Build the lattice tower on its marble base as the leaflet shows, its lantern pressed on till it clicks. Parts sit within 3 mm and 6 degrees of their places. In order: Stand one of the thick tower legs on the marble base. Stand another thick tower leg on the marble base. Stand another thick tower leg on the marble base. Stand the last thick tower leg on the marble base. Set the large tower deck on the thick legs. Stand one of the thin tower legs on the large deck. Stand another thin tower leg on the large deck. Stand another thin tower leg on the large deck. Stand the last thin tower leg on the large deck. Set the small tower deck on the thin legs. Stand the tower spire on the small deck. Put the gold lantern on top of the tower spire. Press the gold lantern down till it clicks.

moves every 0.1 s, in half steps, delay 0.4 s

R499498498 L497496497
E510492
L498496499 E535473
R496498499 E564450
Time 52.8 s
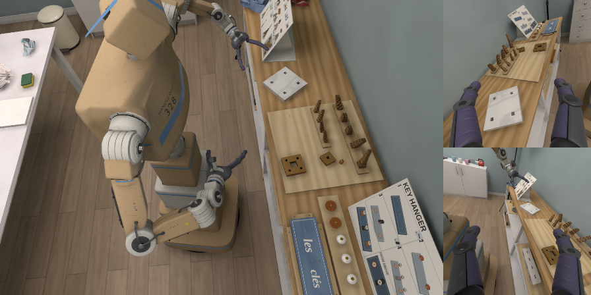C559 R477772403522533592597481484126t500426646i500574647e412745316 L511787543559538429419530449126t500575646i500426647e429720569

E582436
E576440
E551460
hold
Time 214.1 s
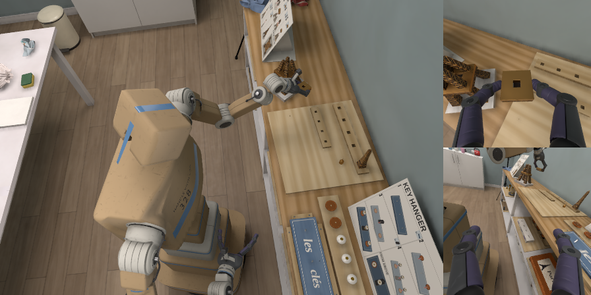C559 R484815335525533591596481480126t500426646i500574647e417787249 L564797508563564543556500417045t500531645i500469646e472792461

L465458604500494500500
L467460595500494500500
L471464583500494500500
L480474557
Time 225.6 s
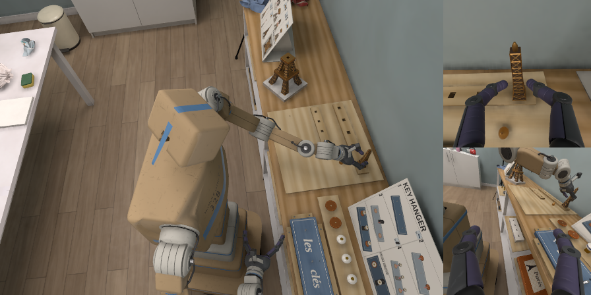C559 R509815333525533591596481480126t500426646i500574647e441787248 L624824418582556513514502401033t500525646i500476646e514785437

Lt500494500i500504500
hold
Lt500494500i500504500
Lt500494500i500504500
Lt500494499i500504500
Lt500494499i500504500
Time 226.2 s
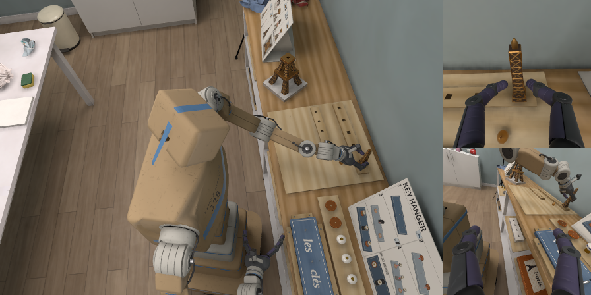C559 R509815333525533591596481480126t500426646i500574647e441787248 L624825418582556512514502401028t500522646i500477646e514784437

Lt500500499i500504500
Lt500491496i500513495
Lt500481491i500527487
Lt500473486i500536479
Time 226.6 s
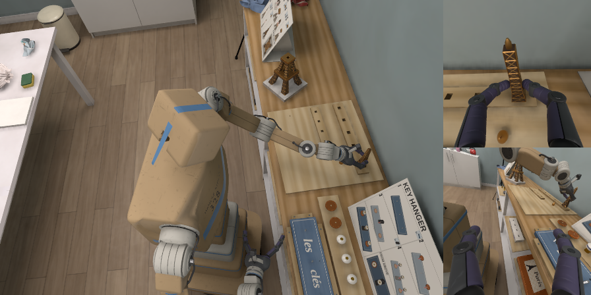C559 R509815333525533591596481480126t500426646i500574647e441787248 L624825418582556512514502401018t500515646i500481646e514784437

L499494502i500535480
L499482502
L499464502e507492510
L497442500500500500500e508490516
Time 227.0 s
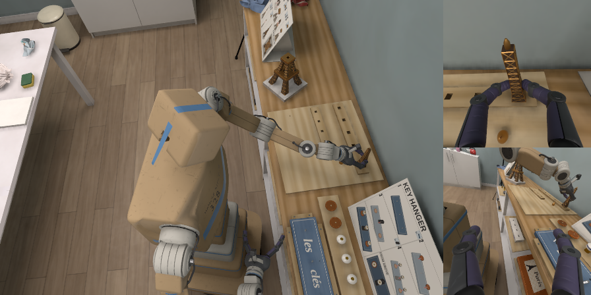C559 R509815333525533591596481480126t500426646i500574647e441787248 L624825418582556513514502401014t500514645i500484646e514784437

L495428506e507492518
L484430528500496500500e498500529
L471442553500492500500e488506543
L461448573500490500500e479510554
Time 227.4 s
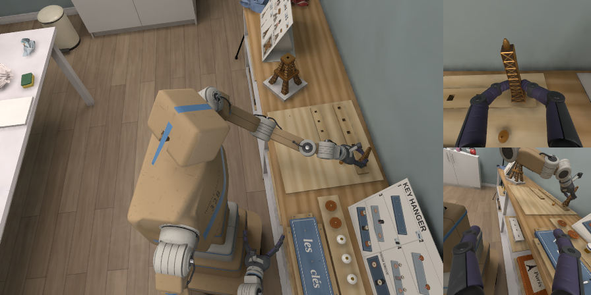C559 R509815333525533591596481480126t500426646i500574647e441786248 L624821418582556513514502401013t500513645i500484646e514784439

L455448584500488500500e475510556
L451446589500488500500e473508557
L453446590500488500500
L452446591500488500500
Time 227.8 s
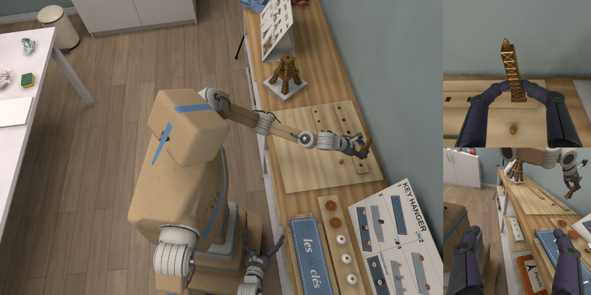C559 R509815333525533591596481480126t500426646i500574647e441787248 L620807425582556515517502401013t500513645i500484646e512785448

L451448589500486500500
L453448587502486501500
L453448590502486501500
L452450591500486500500
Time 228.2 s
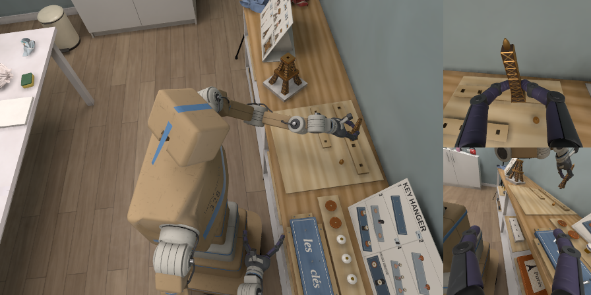C559 R509815333525533591596481480126t500426646i500574647e441787248 L610796444580556522525502403013t500513645i500484646e505787459

L449454592500486500500
L449456595500486500500
L449460595500486500500
L449464595502486501500
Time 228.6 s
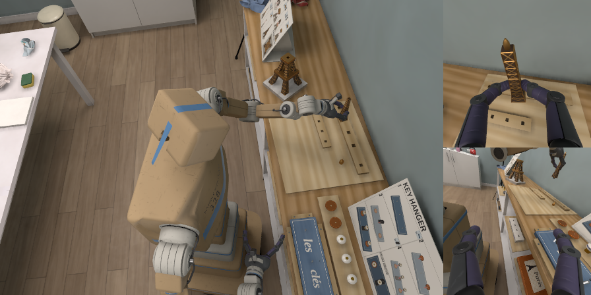C559 R509815333525533591596481480126t500426646i500574647e442787248 L600786462578556529533502406013t500513645i500484646e499789463

L447466598502486501500
L447470598500486500500
L447474598500484500500
L446476599502484501500
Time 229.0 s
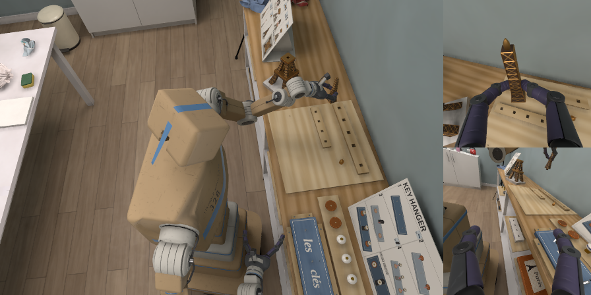C559 R509815333525533591596481480126t500426646i500574647e442787248 L590778481575556535542502409013t500513645i500484646e497791461

L446478599502484501500
L445480597500486500500
L445480597500486500500
L446480599502484501500
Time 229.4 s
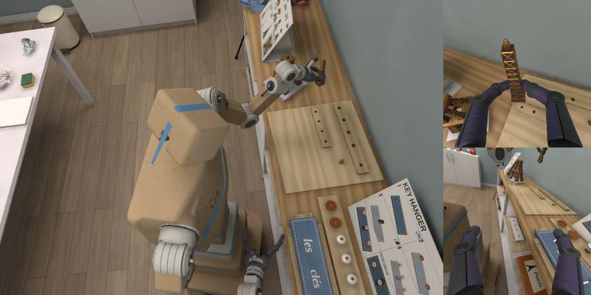C559 R509815333525533591596481480126t500426646i500574647e442787248 L579772502571556542550502414013t500513645i500484646e498791460

L446480599503484500500t500476487i500536479
L452482584501486498500
L460486567500490500500
L476490539
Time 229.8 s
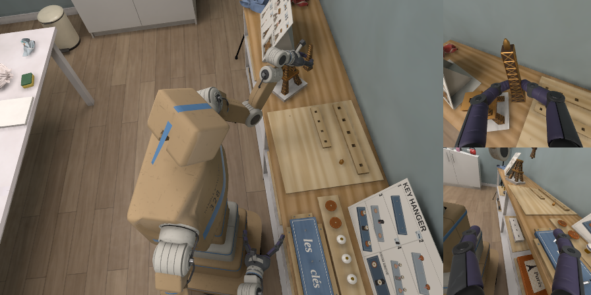C559 R509815333525533591596481480126t500426646i500574647e442787248 L568768522567556549558502419013t500513645i500484646e502787463

L490494513
hold
L497496498500498500500
hold
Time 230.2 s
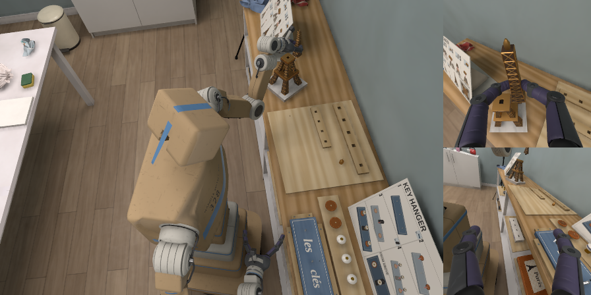C559 R509815333525533591596481480126t500426646i500574647e442787248 L559765539563556554564502423013t500513645i500484646e504783467

hold
hold
hold
L498496496
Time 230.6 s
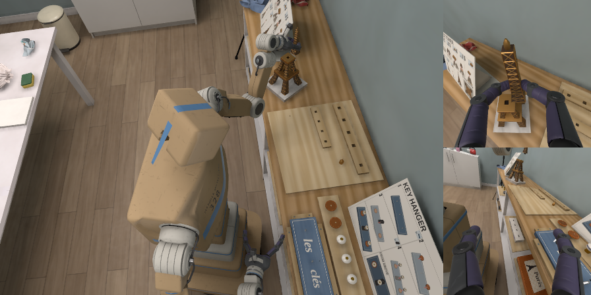C559 R509815333525533591596481480126t500426646i500574647e442787248 L559765540562556555565502424013t500513645i500484646e503783468

L499496494
hold
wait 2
L491510506503500502500
L484524515506500505500
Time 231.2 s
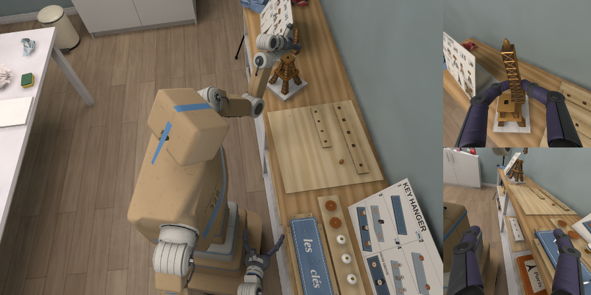C559 R509815333525533591596481480126t500426646i500574647e442787248 L559765539562556555565502424013t500513645i500484646e503784468

L476534525
L472534527
L474528521
L481522516
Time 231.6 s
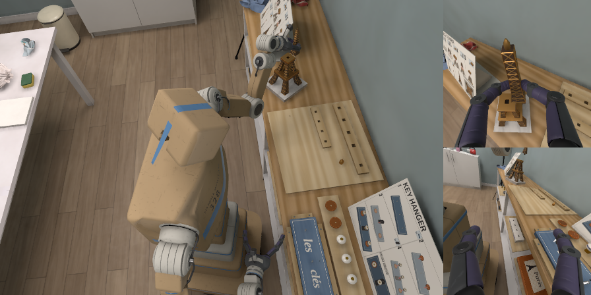C559 R509815333525533591596481480126t500426646i500574647e442787248 L558768541561556556565505424013t500513645i500484646e502785467

L488510509
L493500502
hold
hold
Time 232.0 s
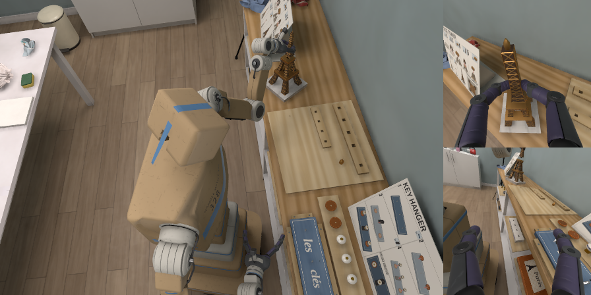C559 R509815333525533591596481480126t500426646i500574647e442787248 L553775546561556556565505424013t500513645i500484646e504786463

hold
L498498499
L498500499
L497504498
L497506498
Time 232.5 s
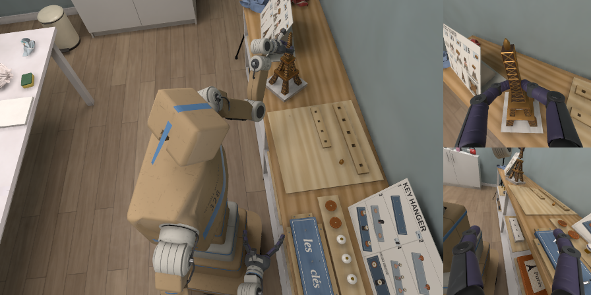C559 R509815333525533591596481480126t500426646i500574647e442787248 L553776546561556556565505424013t500513645i500484646e504786463

L497508498
L496508499
L497508500
L498506499
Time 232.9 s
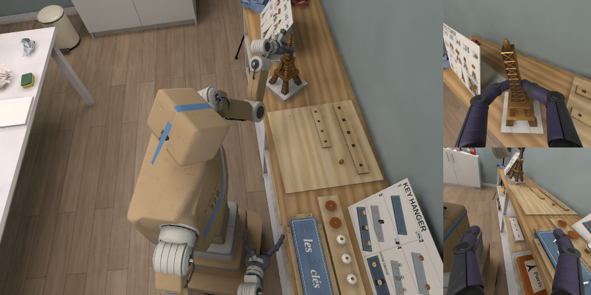C559 R509815333525533591596481480126t500426646i500574647e442787248 L553777546561556556565506424013t500513645i500484646e504786462

L497504498
L497500498
hold
hold
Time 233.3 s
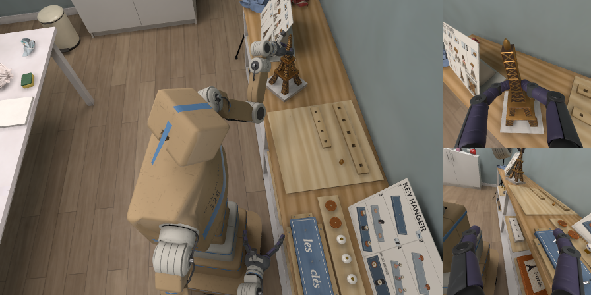C559 R509815333525533591596481480126t500426646i500574647e442787248 L553779546561556556565505424013t500513645i500484646e504787460

L498498499500500500500t500482491i500529485
L498496499t500494498i500511497
Lt500501500i500499500
Lt500503500i500497500
L497496498t500504500i500495500
L495494496t500510500i500492500
L482484487
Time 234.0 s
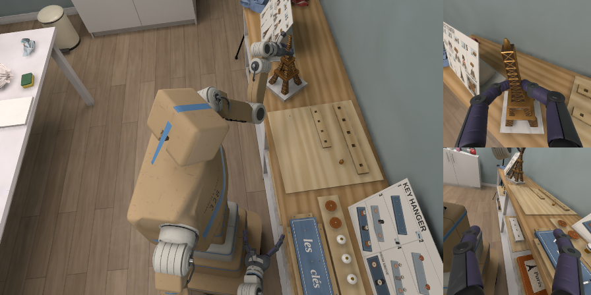C559 R509815333525533591596481480126t500426646i500574647e442787248 L552779546561556557565506424014t500514646i500483646e504787460

L468470473i500497500
L453456460e495506494
L446446455e498502499
L455440464500500500500e502492514
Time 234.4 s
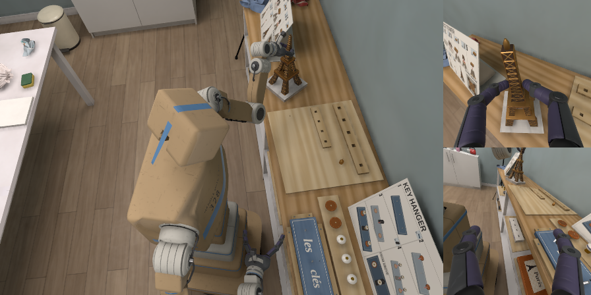C559 R509815333525533591596481480126t500426646i500574647e442787248 L552779546561556556565506424028t500521646i500477646e504787460

L473442480
L486460492
L494482498
hold
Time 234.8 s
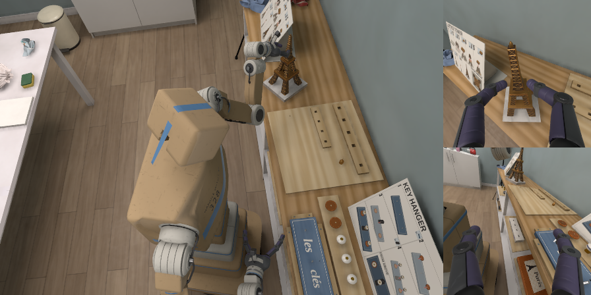C559 R509815333525533591596481480126t500426646i500574647e442787248 L543770537561555557565506424034t500525646i500475646e504787460

hold
L510508473500504500500
L523522445499508502500
L533534425498510503500
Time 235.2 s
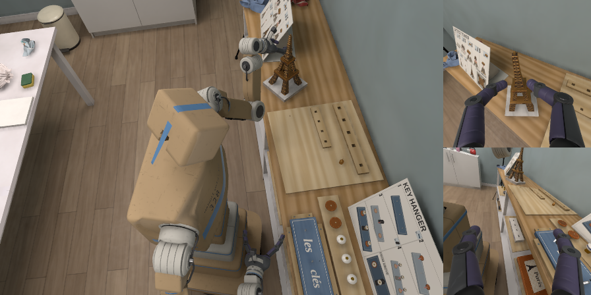C559 R509815333525533591596481480126t500426646i500574647e442787248 L541764536561555557565506424034t500525646i500475646e504786463

L539540412498514503500
L542542407496516502500
L542542407496514502500
L542544407498514503500
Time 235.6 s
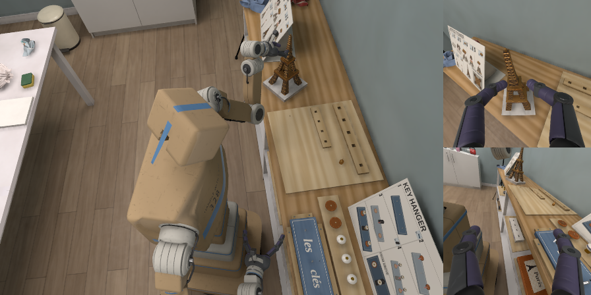C559 R509815333525533591596481480126t500426646i500574647e442787248 L544767528562556554562506422034t500525646i500475646e502790457

L541544408498516503500
L542544407495516504500
L542542407495516504500e464516481
L545544406496516502500
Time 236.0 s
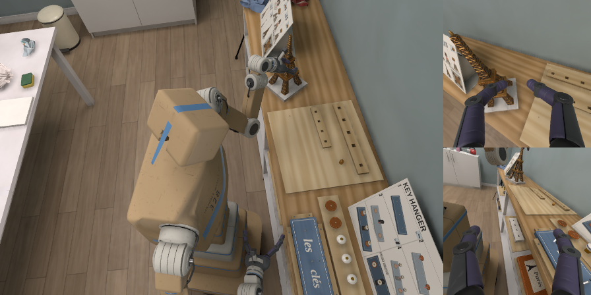C559 R509815333525533591596481480126t500426646i500574647e442787248 L554777509566559547555506416034t500525646i500475646e493798447

L545544406496516502500
L544544408496516502500
L545544406496516502500
L546544405496518502500
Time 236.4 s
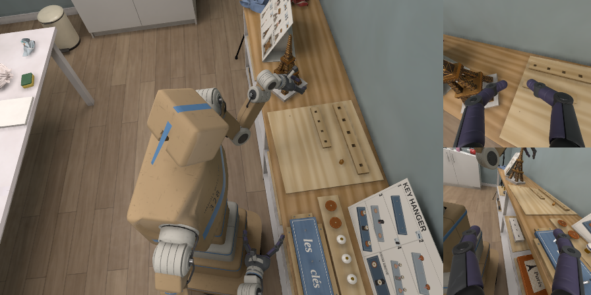C559 R509815333525533591596481480126t500426646i500574647e442787248 L563787489568562539545506411034t500525646i500475646e484802445

L545542406495518504500
L545542406495516504500
L545542406496516502500
L543544409496516502500
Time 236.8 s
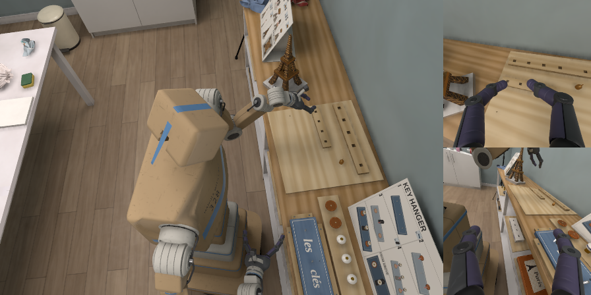C559 R509815333525533591596481480126t500426646i500574647e442787248 L573797469571564530536505407034t500525646i500475646e479800457

L544544408495516504500
L544542408495516504500
L544540408496516502500
L537534420496514502500
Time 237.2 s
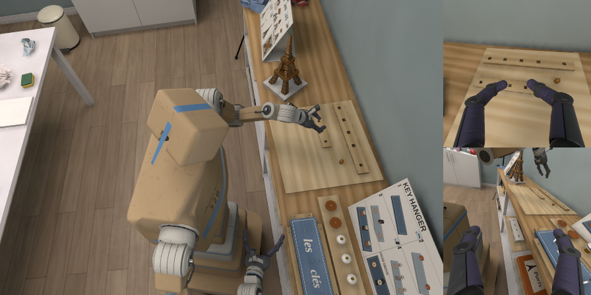C559 R509815333525533591596481480126t500426646i500574647e442787248 L582807449572566521525503403034t500525646i500475646e487794465

L532528434496512502500
L519514464e525494484
Le512494497
L500496503
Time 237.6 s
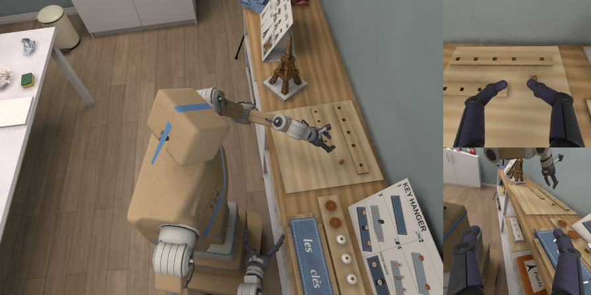C559 R509815333525533591596481480126t500426646i500574647e441787248 L592816430572569512515502401034t500525646i500475646e497791461

hold
L499502502
L503522502
L510544503
